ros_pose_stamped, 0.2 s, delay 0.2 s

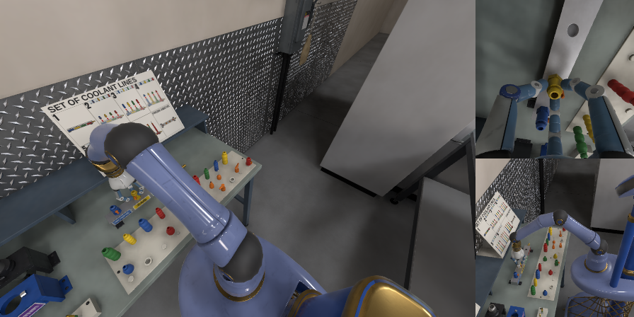R 593 71 68, -1 0 -100, -98 20 1, 25, tips 0 -21 146, 17 10 147, -18 10 146. Base. Camera -9 90 730, 43 -52 -74, -77 -64 0
pose: {position: {x: 0.5934, y: 0.0707, z: 0.0683}, orientation: {x: 0.632, y: -0.775, z: -0.001, w: 0.003}}
gripper: {position: 0.0248}
thumb: {thumb_x: 0.0000, thumb_y: -0.0209, thumb_z: 0.1462}
index: {index_x: 0.0174, index_y: 0.0096, index_z: 0.1469}
middle: {middle_x: -0.0177, middle_y: 0.0101, middle_z: 0.1464}
base: {forward: 0.0000, left: 0.0000, turn_left: 0.000}

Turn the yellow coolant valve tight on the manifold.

pose: {position: {x: 0.5936, y: 0.0708, z: 0.0680}, orientation: {x: 0.632, y: -0.775, z: -0.001, w: -0.002}}
gripper: {position: 0.0047}
thumb: {thumb_x: 0.0000, thumb_y: -0.0068, thumb_z: 0.1398}
index: {index_x: -0.0013, index_y: -0.0014, index_z: 0.1362}
middle: {middle_x: 0.0001, middle_y: 0.0002, middle_z: 0.1366}
base: {forward: -0.0002, left: 0.0000, turn_left: 0.000}
